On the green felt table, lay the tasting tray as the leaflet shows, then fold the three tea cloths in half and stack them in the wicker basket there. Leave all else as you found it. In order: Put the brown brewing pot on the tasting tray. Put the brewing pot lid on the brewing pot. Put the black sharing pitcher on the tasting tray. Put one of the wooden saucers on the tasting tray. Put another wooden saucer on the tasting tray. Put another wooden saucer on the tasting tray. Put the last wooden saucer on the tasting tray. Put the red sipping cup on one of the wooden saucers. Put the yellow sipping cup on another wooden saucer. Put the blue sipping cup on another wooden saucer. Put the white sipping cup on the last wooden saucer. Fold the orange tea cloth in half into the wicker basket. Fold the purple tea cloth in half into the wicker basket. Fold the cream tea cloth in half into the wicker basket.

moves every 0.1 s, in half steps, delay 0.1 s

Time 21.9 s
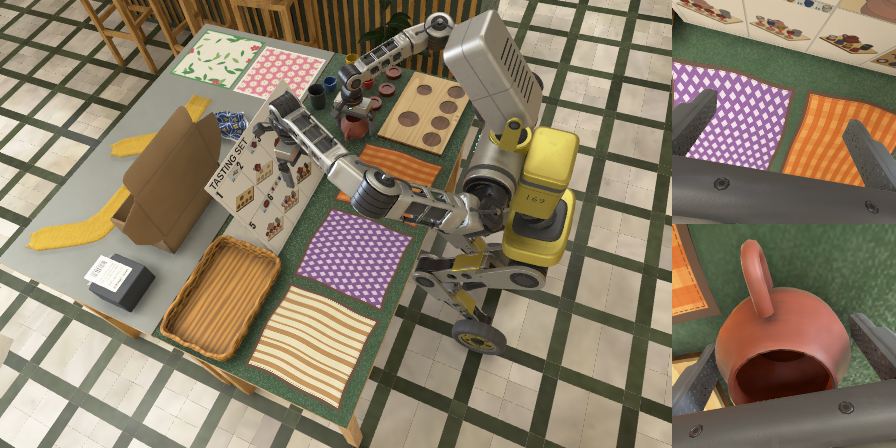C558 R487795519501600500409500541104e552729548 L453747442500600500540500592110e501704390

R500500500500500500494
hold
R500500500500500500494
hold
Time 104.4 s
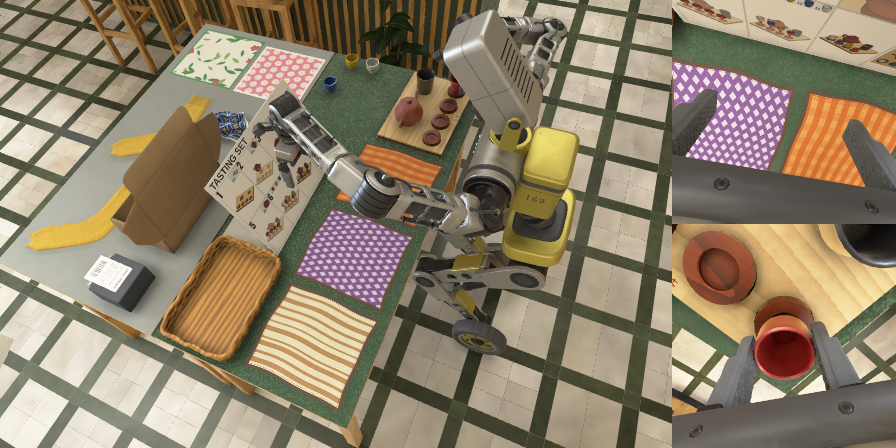C558 R574786553500600500450500587046e642753565 L453747442500600500540500592110e501704390

hold
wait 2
R500502500
R500506500
R501510498
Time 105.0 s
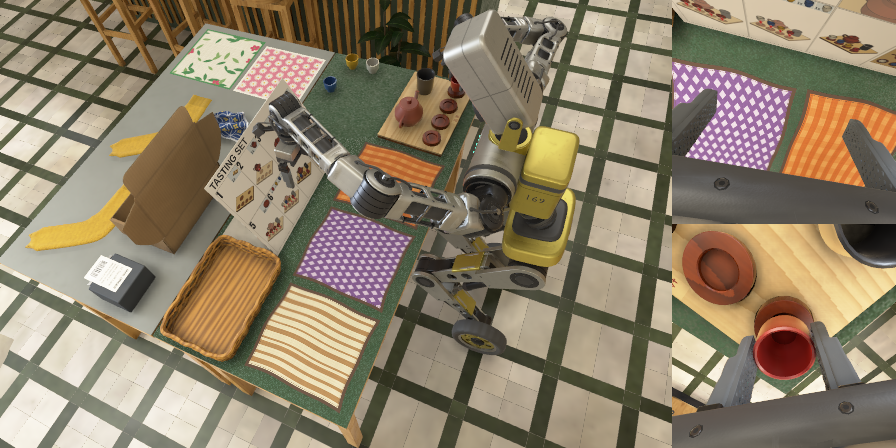C558 R574787553500600500450500587046e642753565 L453747442500600500540500592110e501704390

R500510500
R500508500
R500508500
hold
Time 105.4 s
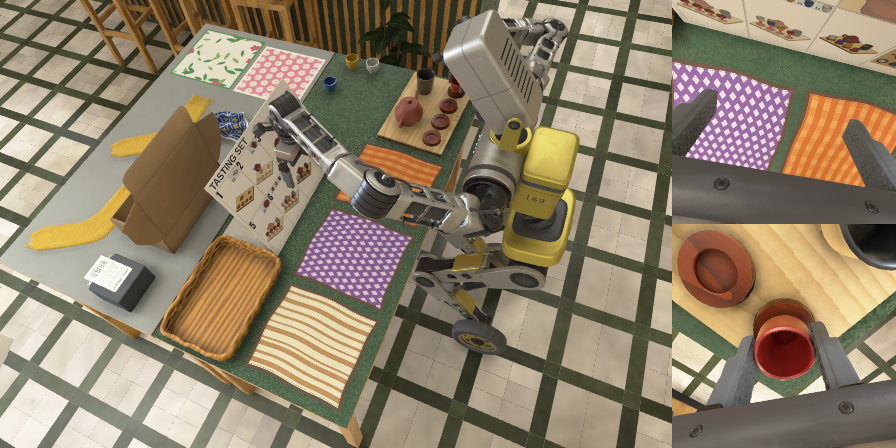C558 R574788553500600500450500587046e643754565 L453747442500600501540500592110e501704390

hold
R500504500500500500516
hold
hold
hold
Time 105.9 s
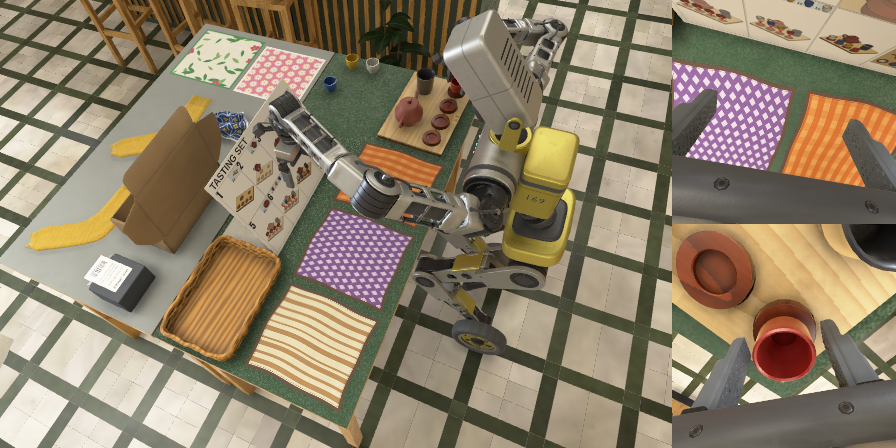C558 R574789553500600500450500587062e643754565 L453747442500600500540500592110e501704390

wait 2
R500484500
R500466500
R500458500
R497460501
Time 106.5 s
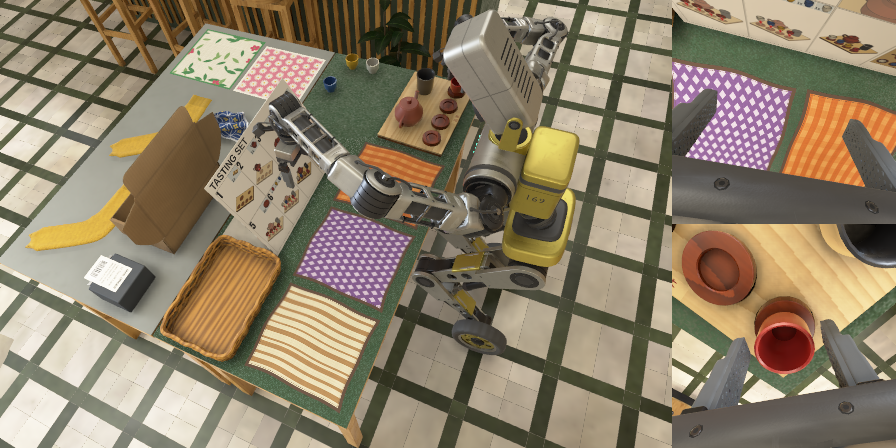C558 R574784553499600500450500587062e641752566 L453747442500600500540500592110e501704390

R491460504
R483460507
R479462509
R476464512
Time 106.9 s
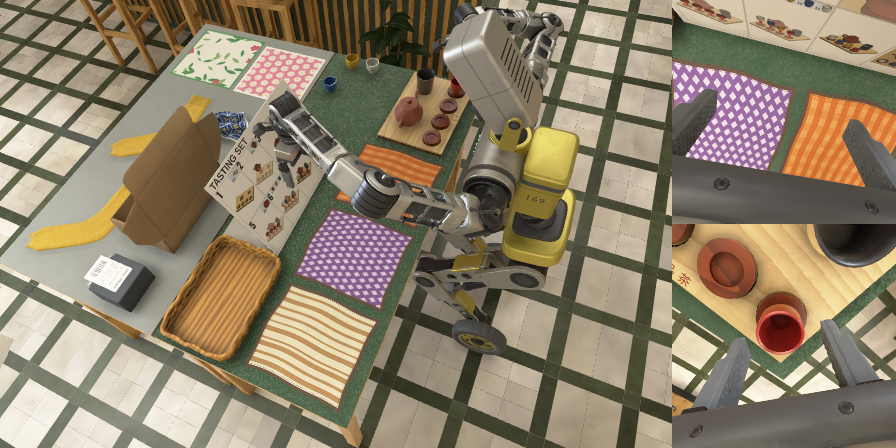C558 R572776554499600500450500587062e636747568 L453747442500600500540500592110e501704390

R465476520499506502500
R453488525495510504500
R448494529495512504500
R445494532496512507500
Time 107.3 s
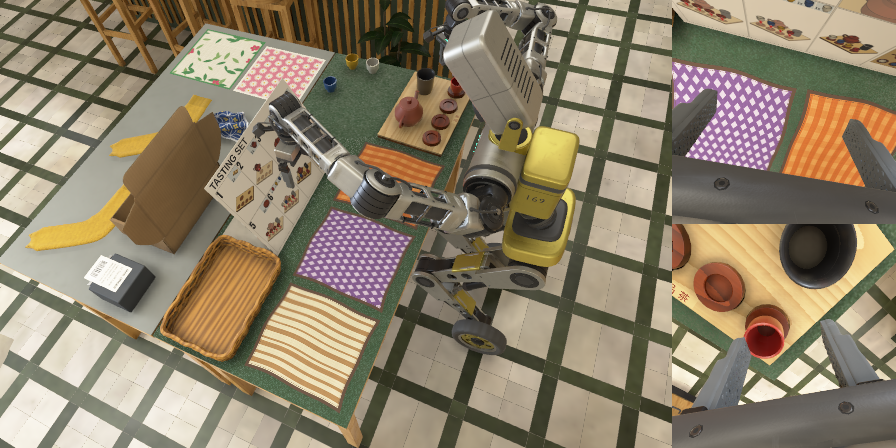C558 R563771559498600498455501589062e630742570 L453747442500600500540500592110e501704390

R433496537497516510500
R421500542498522512500e461466506
R413502545497524514500e456466506
R413500545499524515500
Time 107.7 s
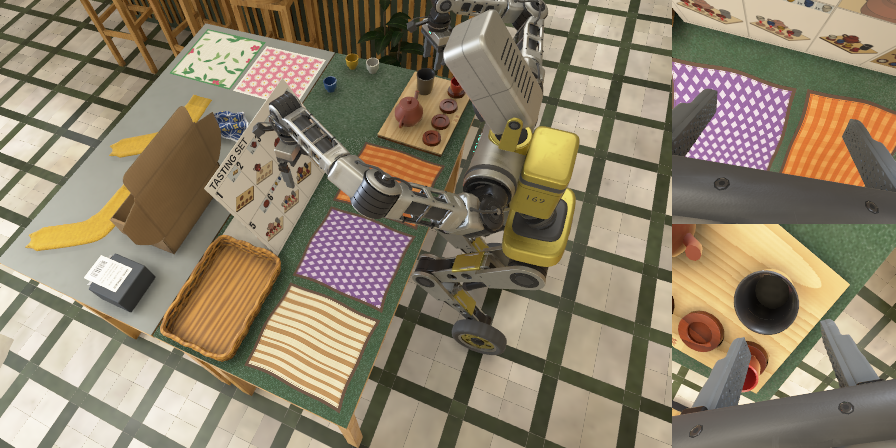C558 R548771567491600497467500594062e621735572 L453747442500600500540500592110e501704389

R415502546497524514500
R414502547497524514500
R414502547496524516500
R416502544499522515500
